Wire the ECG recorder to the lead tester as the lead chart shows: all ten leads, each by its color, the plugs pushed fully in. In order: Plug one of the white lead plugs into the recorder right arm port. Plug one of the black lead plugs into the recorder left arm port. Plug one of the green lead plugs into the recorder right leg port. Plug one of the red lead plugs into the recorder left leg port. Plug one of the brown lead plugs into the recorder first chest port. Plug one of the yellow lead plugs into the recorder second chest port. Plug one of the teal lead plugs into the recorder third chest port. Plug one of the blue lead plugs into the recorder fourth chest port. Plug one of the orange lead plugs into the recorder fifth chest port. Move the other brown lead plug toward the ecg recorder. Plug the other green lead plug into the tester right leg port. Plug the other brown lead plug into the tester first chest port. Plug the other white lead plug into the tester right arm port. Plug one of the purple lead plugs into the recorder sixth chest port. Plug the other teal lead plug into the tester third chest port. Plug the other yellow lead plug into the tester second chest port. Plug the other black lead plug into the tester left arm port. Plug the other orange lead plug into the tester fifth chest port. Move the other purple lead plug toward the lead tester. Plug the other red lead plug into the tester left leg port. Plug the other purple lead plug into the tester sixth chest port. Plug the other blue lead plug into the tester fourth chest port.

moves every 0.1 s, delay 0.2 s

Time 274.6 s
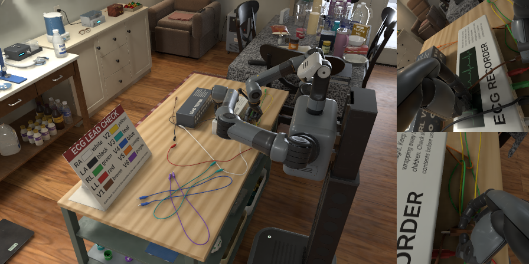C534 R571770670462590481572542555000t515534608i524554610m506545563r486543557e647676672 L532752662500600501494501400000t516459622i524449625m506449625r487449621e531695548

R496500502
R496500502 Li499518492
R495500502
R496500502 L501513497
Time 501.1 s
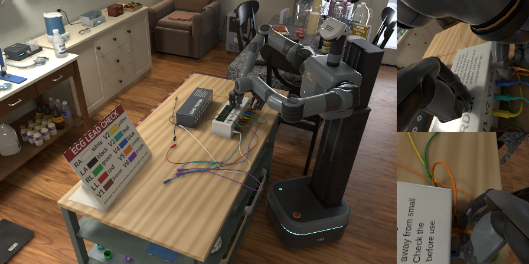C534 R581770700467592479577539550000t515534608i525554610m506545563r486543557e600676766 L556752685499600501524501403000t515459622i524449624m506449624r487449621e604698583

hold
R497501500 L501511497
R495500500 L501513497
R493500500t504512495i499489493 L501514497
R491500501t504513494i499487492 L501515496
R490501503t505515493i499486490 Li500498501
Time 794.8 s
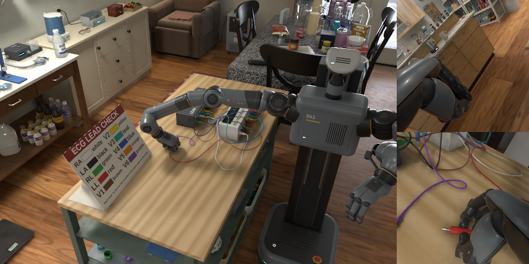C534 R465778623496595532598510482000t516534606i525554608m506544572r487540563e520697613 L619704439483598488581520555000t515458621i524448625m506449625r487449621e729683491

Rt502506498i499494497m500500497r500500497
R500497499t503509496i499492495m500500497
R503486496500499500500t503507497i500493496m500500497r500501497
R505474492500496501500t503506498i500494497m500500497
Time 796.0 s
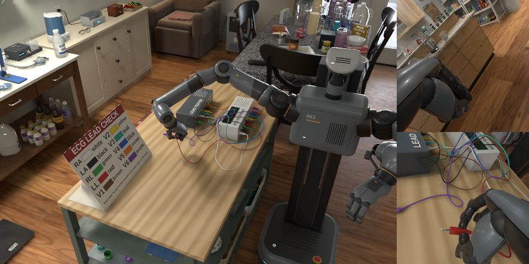C534 R473755611470594517589522539000t516534607i525554609m506545563r486543556e531674630 L619703439483598488581520555000t515458621i524448625m506449625r487449621e729683491

R515478479495469502500e520493520
R515478478495471502500e518496517
R514480479496477501500e514497513
R513484482498484500500
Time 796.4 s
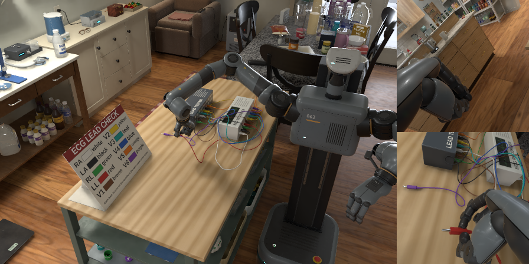C534 R479745602462592493560530574000t515535607i525554609m506545563r486543556e541669640 L620703439483598488581520555000t515458621i524448625m506449625r487449621e729683491

R507492489499492500500
Rt505513493i499486491
Rt505512494i499488492
Rt505507497i500492496
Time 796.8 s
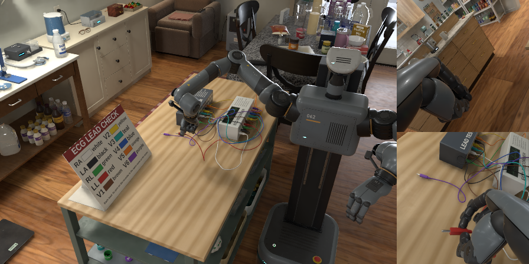C534 R483739595464592483543533584000t515535607i525554609m506545563r486543556e545668644 L620703439483598488581520555000t515458621i524448625m506449625r487449621e729683491

hold
R501499499
R500499498 B500500499
R500500498 L498500500 B500500497
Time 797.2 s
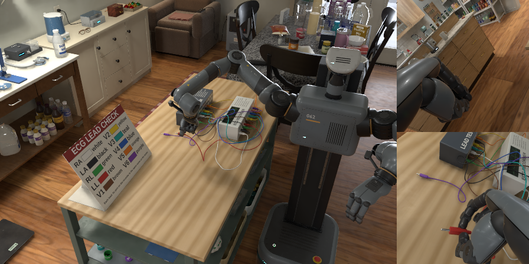C534 R483739595464592483544533584000t516534607i525554609m506545563r486543556e545668644 L619703439483598488581520555000t515458621i524448625m506449625r487449621e729683491

L497500501 B500500495
R500500498499499500500 L496500501500501500500 B500500494
R500500496 L496500501 B500500493
R500500494500499500500 L497499501 B500500491
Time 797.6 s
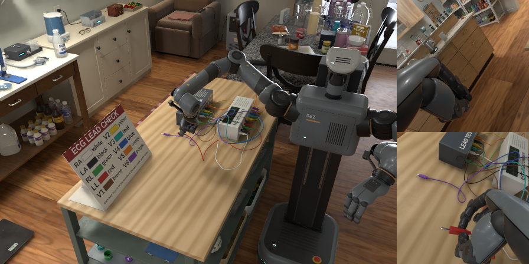C534 R483739596464592483544533583000t517534608i525554609m506545563r486543556e545668644 L617704440483598488581520555000t515458621i524448625m506449625r487449621e728683490

R500500493 L497500501500501500500 B500500490
R500500492500498500500 L497500501 B500500489
R500500489 L497500501 B500500488
R500500487500498500500 L498499501 B500500487
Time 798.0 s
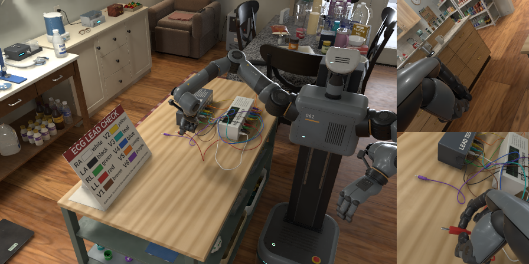C534 R483739597464592483545533583000t517534608i525554609m506545563r486543556e545668646 L612704441483598489583520551000t515458621i524448625m506449625r487449621e724683487

R500500486500497500500 L498500500 B500500486
R500500486500497500500 L498500500500501500500 B500500485
R500500485500497500500 L498500501 B500500484
R499499483500497500500 L497499501 B500500483
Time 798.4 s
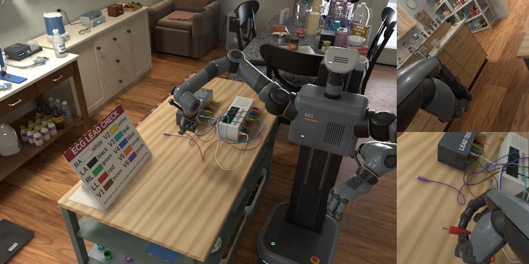C534 R483739598464592483545533583000t517534608i525554609m506545563r486543556e544668648 L605704443482598490586520548000t515458621i524448625m506449625r487449621e719684484

R499500482500497500500 L497500501 B500500482
R499500481500497500500 L498500501 B500500481
R500500480500497500500 L498500501500501500500 B500500480
R500500479499496500500 L498500501 B500500480
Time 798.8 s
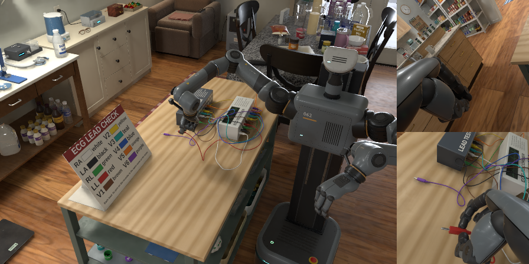C534 R483739600464592483546533582000t517534608i525554609m506545563r486543556e543669650 L596703446482598491588520542000t515458621i524448625m506449625r487449621e713684480

R500500478499496500500 L498500501 B500500479
R500500477500496500500 B500500478
R499500476500496500500 L499500501 B500500477
R499500475500496500500 L498500501 B500500477
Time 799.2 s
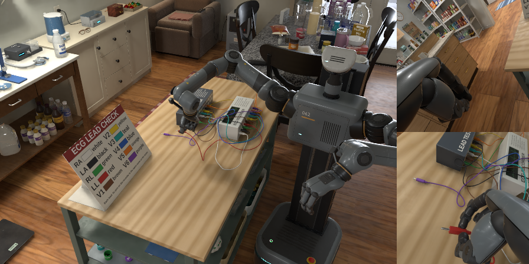C534 R484739600464592483547534582000t517534608i525554609m506545563r486543556e542671652 L585703450481598492591520536000t515458621i524448625m506449625r487449621e705684476

R499500474500495500500 B500500477
R499500474500495500500 B500500476
R500500474500496500500 L500500500500501500500 B500500476
R500499473500496501500 L499500501 B500500475
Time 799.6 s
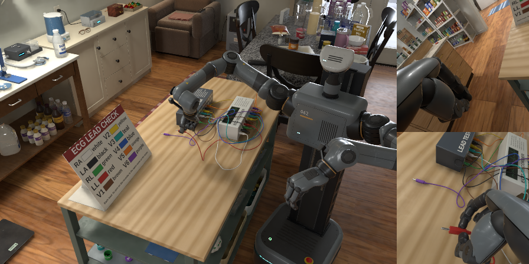C534 R483739601464592483547533582000t517534608i525554609m506545563r486543556e540673654 L575703455481598494593520529000t515458621i524448625m506449625r487449621e696684473

R499500473500495501500 B500500476
R499500472499495500500 B500500475
R499500472499495500500 B500500475
R499499472500495500500 L500500500 B500500475
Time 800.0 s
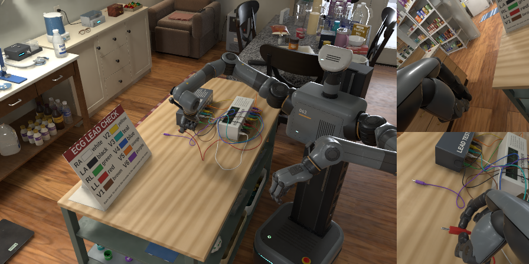C534 R484739602463592484547533582000t517534608i525554609m506545563r486543556e539675656 L564703461480598495596520521000t515458621i524448625m506449625r487449621e686684469

R499500472500495500500 B500500476
R500500471500495500500 B500500476
R500500471500495500500 B500500475
R499500473500495500500e489501482 B500500476
